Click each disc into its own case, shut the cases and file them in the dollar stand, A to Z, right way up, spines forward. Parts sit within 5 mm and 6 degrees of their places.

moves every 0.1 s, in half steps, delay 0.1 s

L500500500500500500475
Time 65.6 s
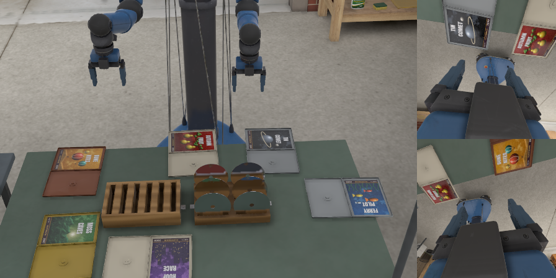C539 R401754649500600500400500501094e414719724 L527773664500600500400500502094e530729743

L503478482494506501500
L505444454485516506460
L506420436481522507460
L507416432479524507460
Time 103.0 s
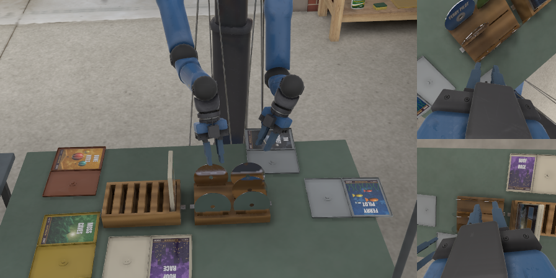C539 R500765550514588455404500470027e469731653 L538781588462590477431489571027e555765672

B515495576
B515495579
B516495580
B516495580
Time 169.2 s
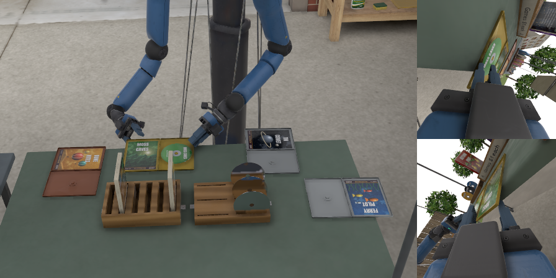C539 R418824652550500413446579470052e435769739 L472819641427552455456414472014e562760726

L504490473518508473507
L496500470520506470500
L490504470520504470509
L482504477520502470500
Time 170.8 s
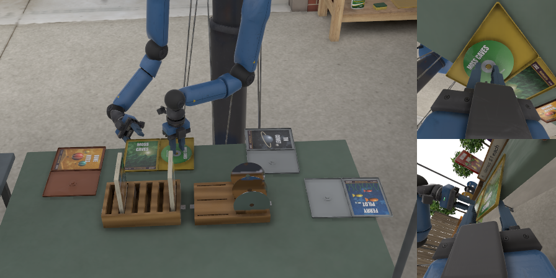C539 R418824652550500413446579470052e435769739 L458822633500600499415499447026e522768683

L503508501
hold
hold
hold
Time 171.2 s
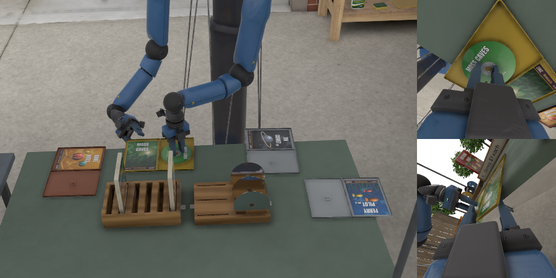C539 R418824652550500413446579469052e435769739 L459824634500600499415500447026e522768683

hold
L500498500
L500492500
L496492495
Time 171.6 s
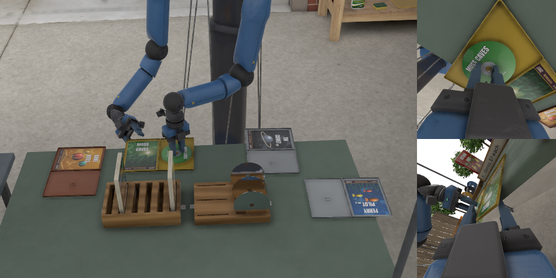C539 R418824652550500413446579470052e435769739 L459823634500600500415500447026e522768683

L493496492
L494506496
L497514499
L500518500
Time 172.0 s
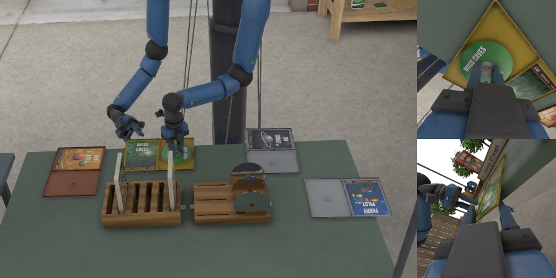C539 R418824652550500413446579470052e435769739 L458824633500600500415500447026e521768682

L500522500
L502530499
L502538499
hold
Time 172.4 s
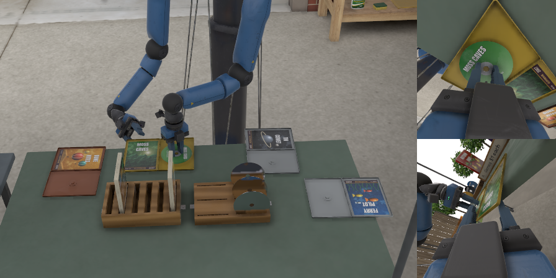C539 R418824652550500413446579469052e434769739 L457824633500600499415499447026e520767681

hold
hold
R494502494 L501496497502502499500
R489498493499502503500 L502458493500508500500
R494466496492502513500 L504440475495518504500
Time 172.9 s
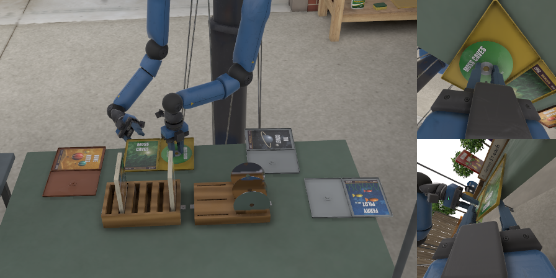C539 R418824652550500413446579469052e434770739 L458824633500600500415500447026e520768681

R508434504485502526500 L511444465494530506500
R525420506482500533500 L520456453492534507500
R537422505480500534500 L523464442492534507500
R544432500480500534500 L523472436492534507500
